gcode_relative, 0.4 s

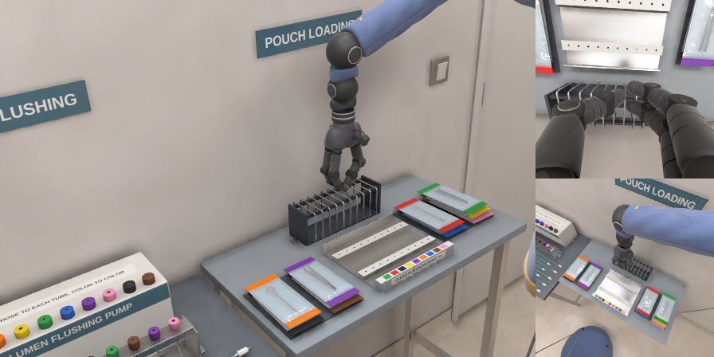R 713 -222 182, -2 0 -100, 31 95 0, 0, tips 0 -11 174, 15 12 176, -15 12 176. Base. Camera 21 936 859, 57 -69 -44, -79 -61 -6

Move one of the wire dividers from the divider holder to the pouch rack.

G91 G1 X66.9 Y-19.2 Z-34.9 A0.2 B0.0 C0.3 S8.6
M100 (thumb) 0.0 -4.7 3.2
M100 (index) 0.0 2.8 2.2
M100 (middle) 0.0 2.8 2.2
